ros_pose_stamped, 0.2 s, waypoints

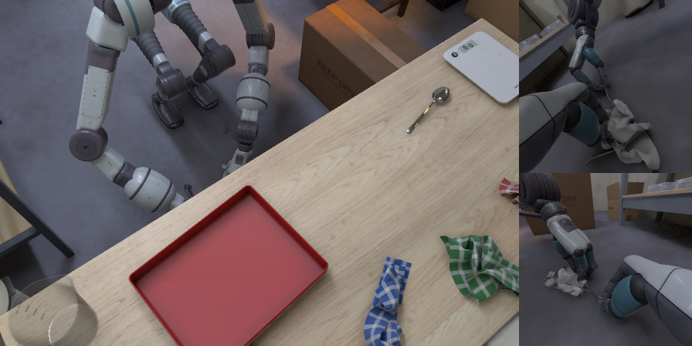R 582 -152 31, -45 30 -84, 54 84 1, 0, tips 19 48 153, 25 66 153, 6 68 154. L 530 -32 23, 0 0 -100, -65 76 0, 0, tips 20 -54 150, 28 -71 154, 6 -66 153. Base. Camera 1401 -523 1790, -41 29 -87, 58 82 0
right_pose: {position: {x: 0.5817, y: -0.1524, z: 0.0306}, orientation: {x: -0.270, y: -0.921, z: -0.083, w: 0.267}}
right_gripper: {position: 0.0000}
right_thumb: {thumb_x: 0.0191, thumb_y: 0.0483, thumb_z: 0.1532}
right_index: {index_x: 0.0251, index_y: 0.0660, index_z: 0.1532}
right_middle: {middle_x: 0.0056, middle_y: 0.0677, middle_z: 0.1537}
left_pose: {position: {x: 0.5296, y: -0.0320, z: 0.0228}, orientation: {x: -0.345, y: 0.939, z: 0.002, w: 0.001}}
left_gripper: {position: 0.0000}
left_thumb: {thumb_x: 0.0198, thumb_y: -0.0540, thumb_z: 0.1502}
left_index: {index_x: 0.0283, index_y: -0.0706, index_z: 0.1544}
left_middle: {middle_x: 0.0059, middle_y: -0.0664, middle_z: 0.1529}
base: {forward: 0.0000, left: 0.0000, turn_left: 0.000}

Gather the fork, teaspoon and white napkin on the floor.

right_pose: {position: {x: 0.5817, y: -0.1524, z: 0.0305}, orientation: {x: -0.270, y: -0.922, z: -0.083, w: 0.266}}
right_thumb: {thumb_x: 0.0202, thumb_y: 0.0805, thumb_z: 0.1391}
right_index: {index_x: 0.0292, index_y: 0.0453, index_z: 0.1434}
right_middle: {middle_x: 0.0065, middle_y: 0.0568, middle_z: 0.1479}
left_pose: {position: {x: 0.5328, y: -0.0304, z: 0.0268}, orientation: {x: -0.345, y: 0.939, z: 0.002, w: 0.001}}
left_thumb: {thumb_x: 0.0255, thumb_y: -0.0783, thumb_z: 0.1390}
left_index: {index_x: 0.0289, index_y: -0.0497, index_z: 0.1450}
left_middle: {middle_x: 0.0064, middle_y: -0.0588, middle_z: 0.1496}
